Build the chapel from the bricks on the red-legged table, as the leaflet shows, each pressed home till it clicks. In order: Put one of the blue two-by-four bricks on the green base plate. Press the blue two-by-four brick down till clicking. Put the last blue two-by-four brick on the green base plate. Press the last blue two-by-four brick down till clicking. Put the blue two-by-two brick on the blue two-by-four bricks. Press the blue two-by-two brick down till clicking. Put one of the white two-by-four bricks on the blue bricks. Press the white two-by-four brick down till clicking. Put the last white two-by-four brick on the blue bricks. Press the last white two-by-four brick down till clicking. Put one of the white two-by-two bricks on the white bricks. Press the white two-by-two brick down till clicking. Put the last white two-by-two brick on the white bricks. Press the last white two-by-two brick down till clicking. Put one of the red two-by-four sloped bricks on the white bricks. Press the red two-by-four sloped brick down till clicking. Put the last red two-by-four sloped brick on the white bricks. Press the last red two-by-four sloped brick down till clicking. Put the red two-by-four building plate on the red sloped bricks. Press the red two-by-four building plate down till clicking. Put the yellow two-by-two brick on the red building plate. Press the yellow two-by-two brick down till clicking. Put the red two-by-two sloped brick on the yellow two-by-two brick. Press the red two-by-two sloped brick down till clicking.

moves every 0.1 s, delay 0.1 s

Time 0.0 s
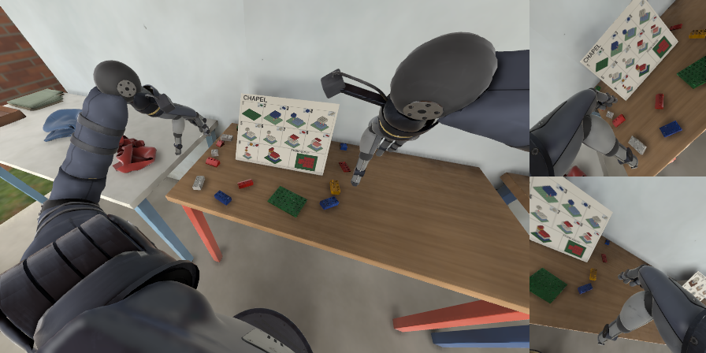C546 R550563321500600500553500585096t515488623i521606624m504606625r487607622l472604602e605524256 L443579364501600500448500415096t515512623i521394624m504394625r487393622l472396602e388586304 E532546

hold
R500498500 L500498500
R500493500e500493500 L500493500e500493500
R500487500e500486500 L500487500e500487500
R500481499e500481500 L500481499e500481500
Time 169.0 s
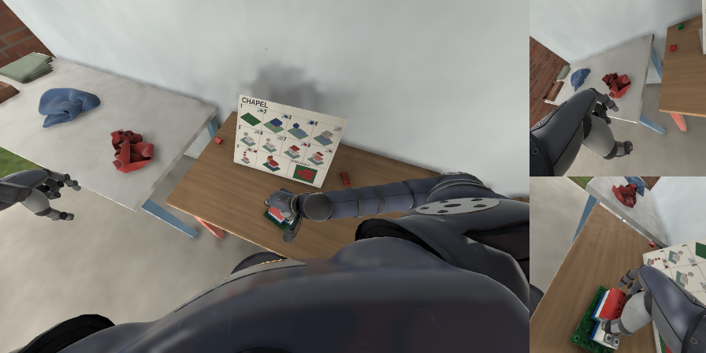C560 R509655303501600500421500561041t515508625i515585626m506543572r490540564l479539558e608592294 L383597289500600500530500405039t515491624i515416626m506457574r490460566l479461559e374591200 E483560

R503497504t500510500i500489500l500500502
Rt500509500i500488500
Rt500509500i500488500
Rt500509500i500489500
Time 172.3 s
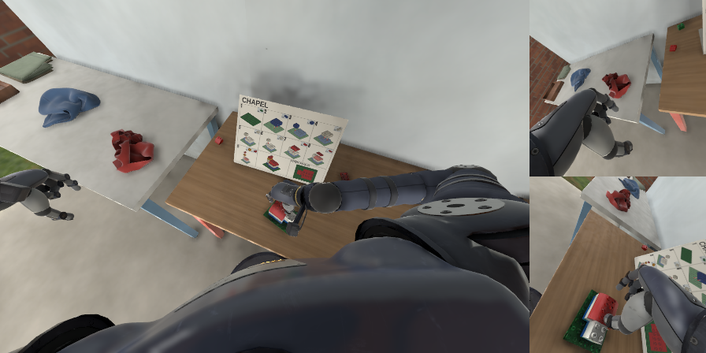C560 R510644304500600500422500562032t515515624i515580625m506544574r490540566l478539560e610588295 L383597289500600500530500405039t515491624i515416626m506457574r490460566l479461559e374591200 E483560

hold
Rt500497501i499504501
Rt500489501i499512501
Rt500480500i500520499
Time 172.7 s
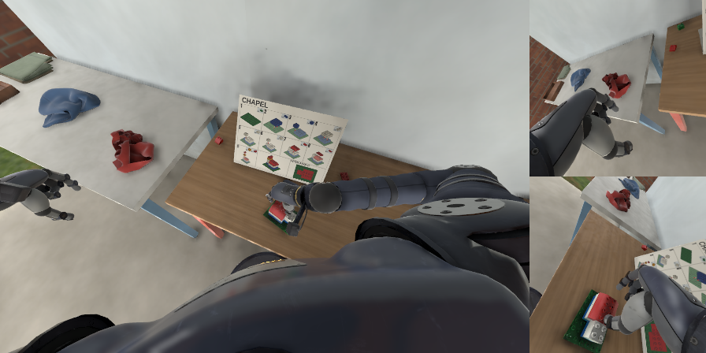C560 R510644304500600500422500562035t515513625i515582626m506544574r490540566l478539560e610588295 L383597289500600500530500405039t515491624i515416626m506457574r490460566l479461559e374591200 E483560

Rt500478498i500520497
Rt500484498i501514498
hold
hold
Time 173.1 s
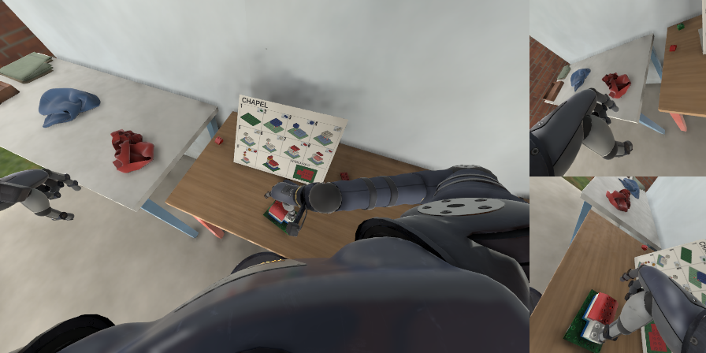C560 R510644304500600500422500562070t515489623i515605624m506544574r490540566l478539560e610588295 L383597289500600500530500405039t515491624i515416626m506457574r490460566l479461559e374591200 E483560

hold
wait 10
R506499511500498500500t500512501i499486502
R514499523500496500500t500516500i499482498
R526499531500492500500t500514499i500485496
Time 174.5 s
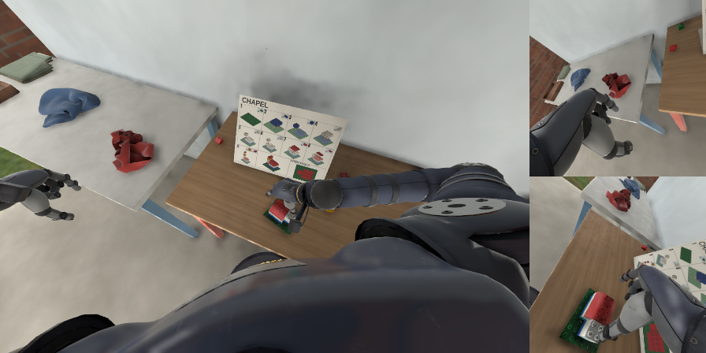C560 R512644308500600500421500561061t515495624i515597625m506544574r490540566l478539560e611586295 L383597289500600500530500405039t515491624i515416626m506457574r490460566l479461559e374591200 E483560

R536498533499489500500t500510493i500488486
R544499529499488500500t501511486i502489485
R548500523500488501500t501510485i501491489
R549502516500489501500t500504491i501497495
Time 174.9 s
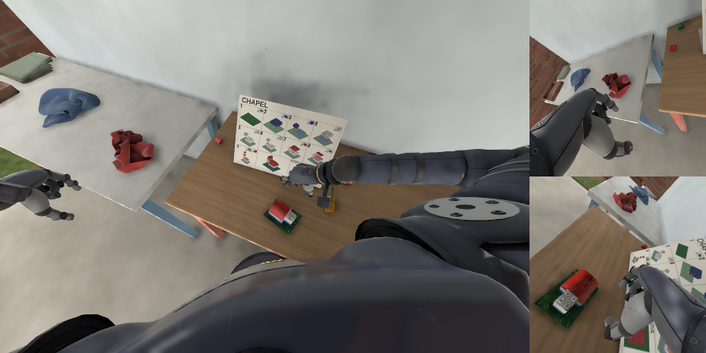C560 R528644320501600499412501547034t516512614i516578610m506544574r490540566l478539560e620568292 L383597289500600500530500405039t515491624i515416626m506457574r490460566l479461559e374591200 E483560

R549504511500491500500t499500498i499501500
R547505507500492500500t500504498i500497499m500500499r500500499l500500499
R546505505500493500500t500502499i500499500m500500501r500500501l501500500
R545506504500494500500t500504499i500496499m500500499r500500499l500500499
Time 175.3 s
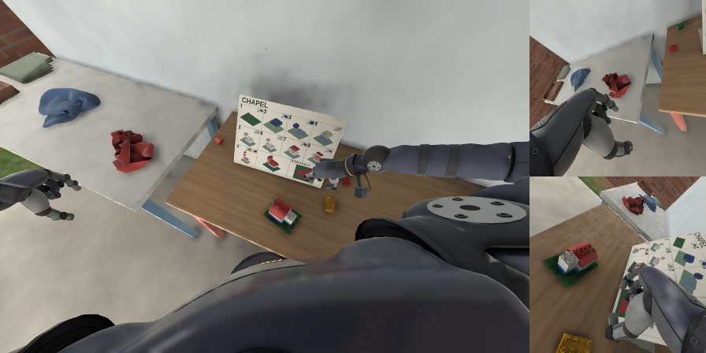C560 R549645325500600500406500535028t516516608i516575608m506544574r490540565l478539559e627553284 L383597289500600500530500405039t515491624i515416626m506457574r490460566l479461559e374591200 E483560

R545507503500493500500t500500499i500501500m500500501r500500501l500500501
R546508505500493500500t501501499
R548509509500492500500
R548511514500491500500
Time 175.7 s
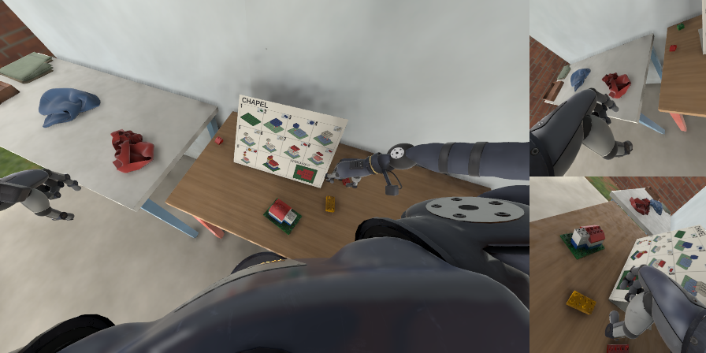C560 R570648327501600500403501526027t516518607i516575607m506544574r490540566l478539560e629547279 L383597289500600500530500405039t515491624i515416626m506457574r490460566l479461559e374591200 E483560

R545514522500490500500
R539518528500489500500
R528523536500488500500
R518526538500488500500
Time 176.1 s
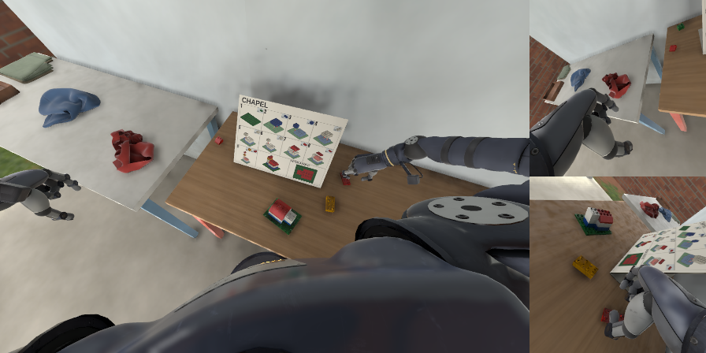C560 R588655338500600500401500510026t517518607i516576607m506544575r490540566l478539560e627551282 L383597289500600500530500405039t515491624i515416626m506457574r490460566l479461559e374591200 E483560

R506524529500489499500e482531529
R498519517500492499500e485520522
R496509507
R498502501500499499500
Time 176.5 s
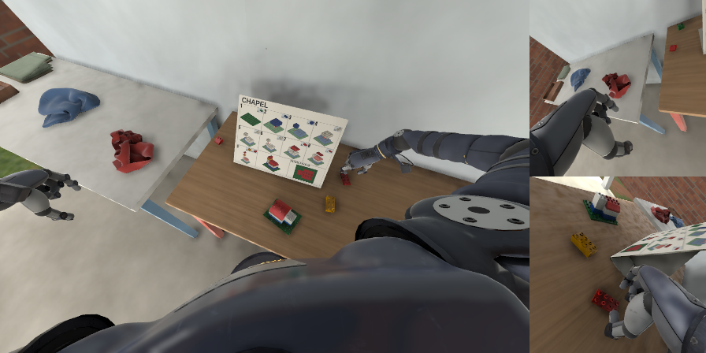C560 R590665348500600500400500496026t517518607i516576607m506544575r490540566l478539560e620565294 L383597289500600500530500405039t515491624i515416626m506457574r490460566l479461559e374591199 E483560

hold
hold
R499515500
R498528499501500500500
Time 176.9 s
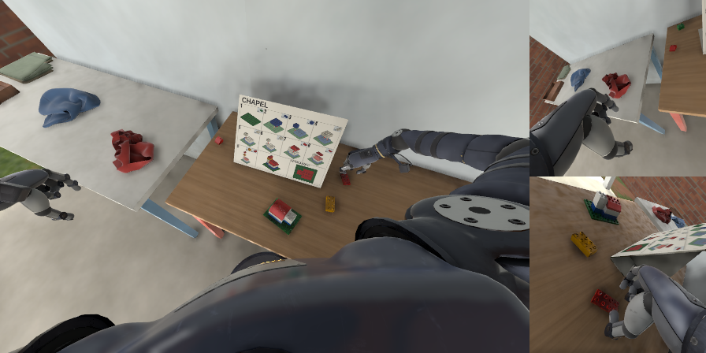C560 R590665349500600500400500496026t517518607i516576607m506544575r490540566l478539560e620565295 L383597289500600500530500405039t515491624i515416626m506457574r490460566l479461559e374591200 E483560

R497528499
R499521500
R500514500
R500509500
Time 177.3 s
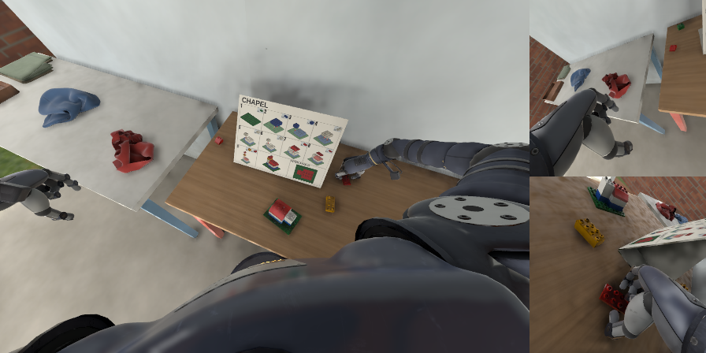C560 R589676348500600500400500496026t517518607i516576607m506544575r490540566l478539560e616573297 L383597289500600500530500405039t515491624i515416626m506457574r490460566l479461559e374591200 E483560

R500505499
hold
Rt500505500i500496501
hold
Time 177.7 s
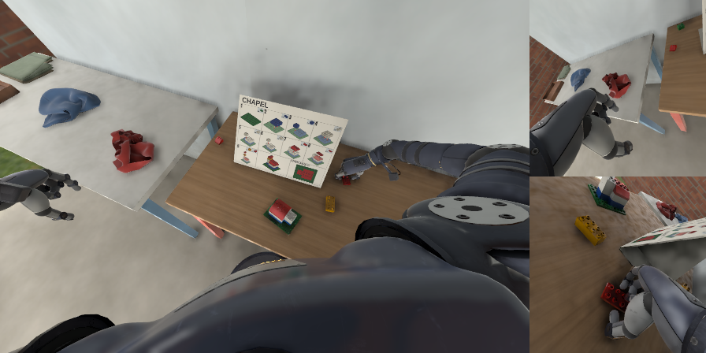C560 R589677349500600501400500496026t516518606i516575607m506544575r490540566l478539560e615574298 L383597289500600500530500405039t515491624i515416626m506457574r490460566l479461559e375591200 E483560

Ri500496501
Ri500496501
Ri500496501
Rt500498500i500496501
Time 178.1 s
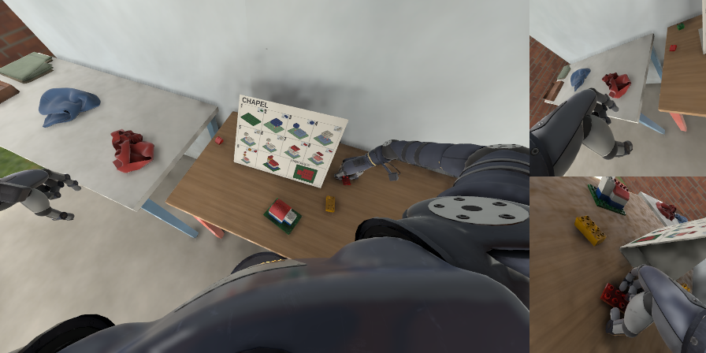C560 R589677349500600501400500496019t516523606i517570607m506544575r490540566l478539560e615574298 L383597289500600500530500405039t515491624i515416626m506457574r490460566l479461559e375591200 E483560

Rt500496500i500496501
Ri500496501
Ri500496501
Ri500496501
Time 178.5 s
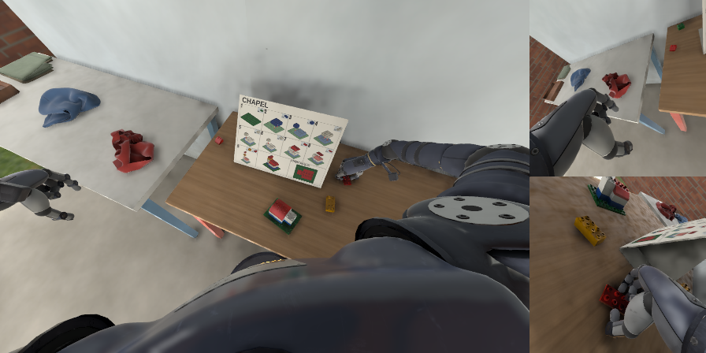C560 R589677349500600501400500496020t516520606i517566607m506544575r490540566l478539560e615574298 L383597289500600500530500405039t515491624i515416626m506457574r490460566l479461559e375591200 E483560

Ri500496501
Ri500498501
Rt500502500i500499500m500500499r500500499l501500499
Rt500505500i500498499m500500497r500500497l501500497
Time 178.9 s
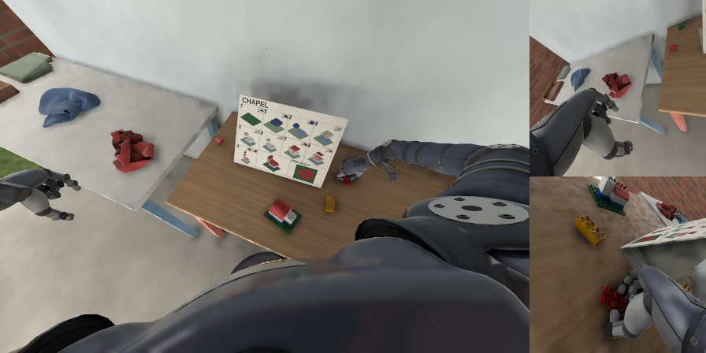C560 R589677349500600501400500496019t516519606i518564607m507544575r490540566l478539560e615574298 L383597289500600500530500405039t515491624i515416626m506457574r490460566l479461559e375591200 E483560

hold
Rt501504499i501495499m500500497r500500497l501500497
Rm500500497r500500497l501500497
Rm500500497r500500497
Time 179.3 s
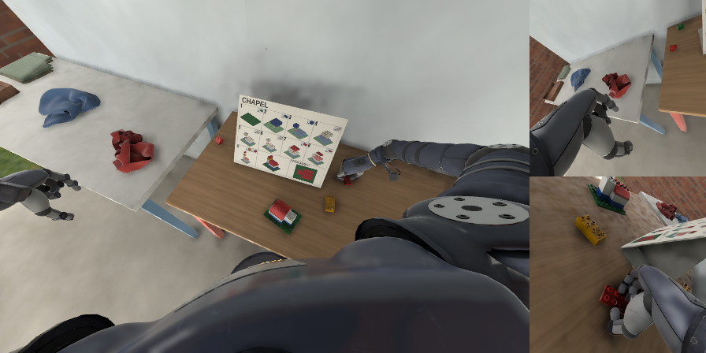C560 R589677349500600501400500496017t516523606i518565607m507544571r490540563l479539557e615574298 L383597289500600500530500405039t515491624i515416626m506457574r490460566l479461559e374591200 E483560

Rt500502499m500500497r500500497l500500498
R501501499m500500497r500500497l500500498
R501497499
R501493499m500500497r500501497l500501498
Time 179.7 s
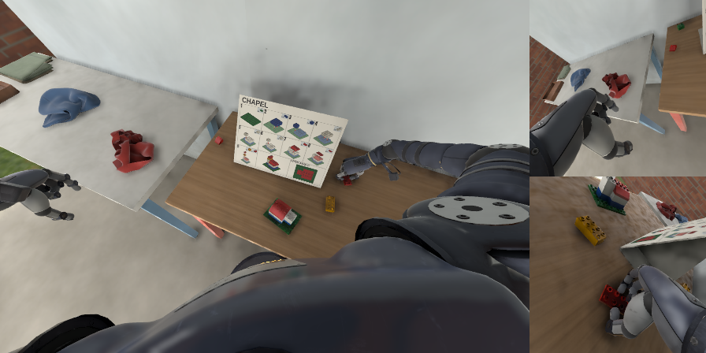C560 R589677348500600500400500496017t517523607i518565608m507544567r490540559l479539554e615574298 L383597289500600500530500405039t515491624i515416626m506457574r490460566l479461559e374591200 E483560

R500490500
R502481498m500500497
R507467495
R506461486500498500500m500501498r499501499l500501499
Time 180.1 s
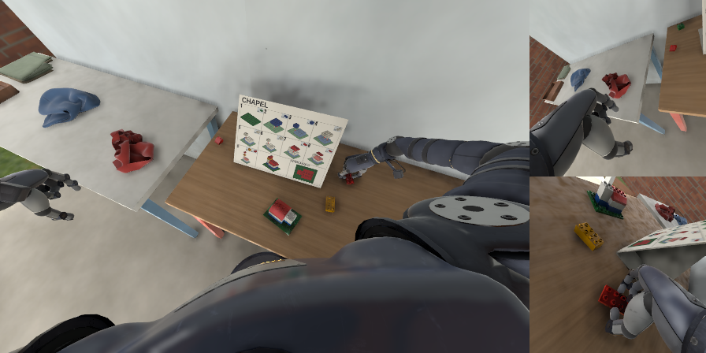C560 R590670347500600500400500496017t517523607i518565608m507544564r490541557l479540552e618570296 L383597289500600500530500405039t515491624i515416626m506457574r490460566l479461559e374591200 E483560

R498463473500494501500
R486470464499490501500
R473478463499488500500r500502499l500501499
R462484467499487500500
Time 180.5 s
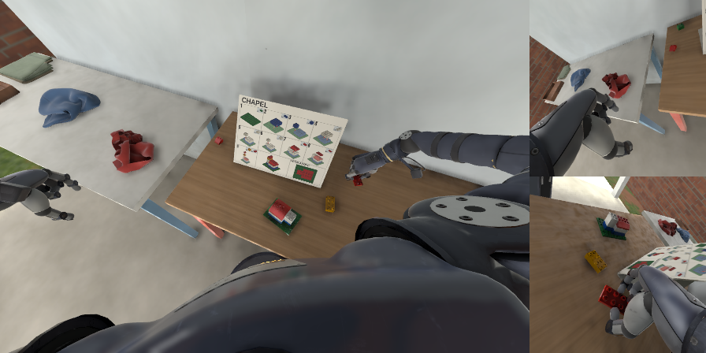C560 R587656336500600501401500485017t517523607i518565608m507545562r490541556l478541551e625557287 L383597289500600500530500405039t515491624i515416626m506457574r490460566l479461559e374591200 E483560

R456486472500488500500
R454487475500489500500
R454487475499488501500
R455487473499488501500
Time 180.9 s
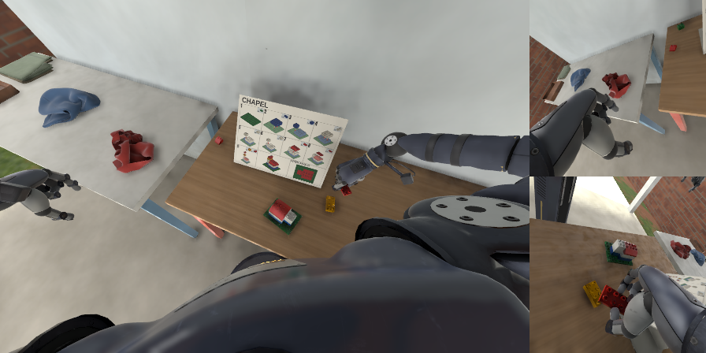C560 R568649323501600501405501467017t517523607i518565608m507545562r490543556l478542550e627553284 L383597289500600500530500405039t515491624i515416626m506457574r490460566l479461559e374591200 E483560

R455488472500488500500
R461491475500489500500
R471495481499491501500
R483498488499495501500
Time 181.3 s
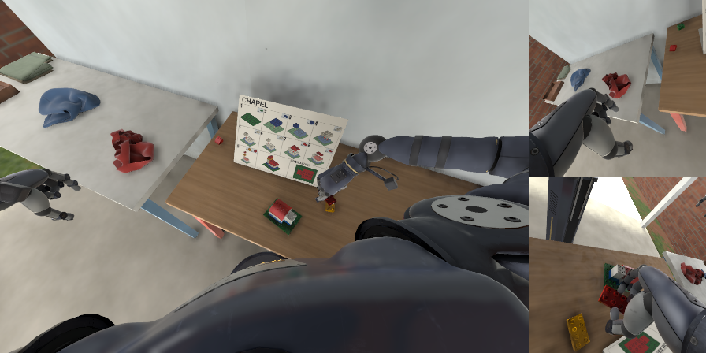C560 R549645311500600500413500450017t517523607i518565608m507545562r490543556l478542550e625557288 L383597289500600500530500405039t515491624i515416626m506457574r490460566l479461559e374591200 E483560

R493499495500498500500
R499500499
hold
hold
B504500500
